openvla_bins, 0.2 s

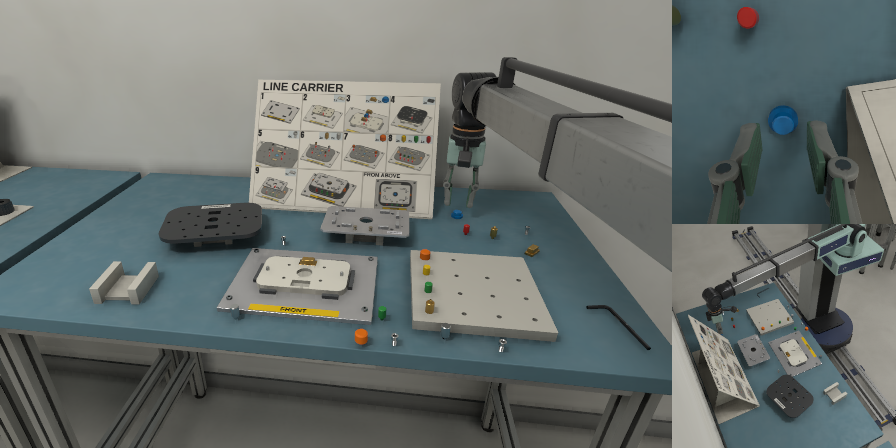R 269 -56 938, 0 89 46, -97 -12 23, 33. Base. Camera 1279, 0 -89 -46

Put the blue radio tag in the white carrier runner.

128 128 128 128 128 128 89 128 128 128
